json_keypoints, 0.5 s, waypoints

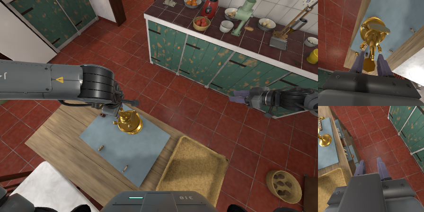R 470 -404 343, 45 46 -77, 71 -70 0, 36. L 387 203 358, 5 20 -98, -97 23 0, 39. Base. Head 0 69. Camera 216 0 852, 36 0 -93, 0 -100 0
{"right": {"points": [416.4, -458.7, 435.1, 450.4, -384.1, 343.1, 490.6, -423.5, 343.2]}, "left": {"points": [381.2, 179.5, 475.4, 358.4, 209.7, 357.8, 415.4, 196.4, 358.0]}, "base": [0.0, 0.0, 0.000], "head": [-0.001, 1.199]}

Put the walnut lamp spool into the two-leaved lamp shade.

{"right": {"points": [417.4, -459.8, 434.7, 451.2, -384.7, 343.0, 491.5, -423.9, 342.9]}, "left": {"points": [456.4, 222.9, 446.2, 420.6, 234.8, 326.3, 493.3, 251.2, 329.4]}, "base": [0.0, -0.1, 0.000], "head": [0.001, 1.198]}
